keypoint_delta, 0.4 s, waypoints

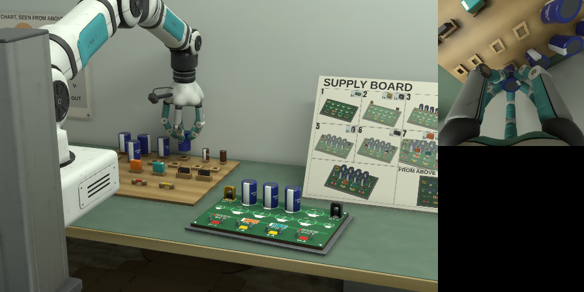R -101 523 1805, -4 100 8, 26 -6 96, 27, tips 0 -20 144, 20 -6 146, 12 19 145, -14 18 146, -20 -6 145. Base. Camera 607, 0 30 96, 100 1 0

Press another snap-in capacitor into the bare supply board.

R561450422512500490484500502t500535471i453515450m472459449r530459449l546514451 B500500500
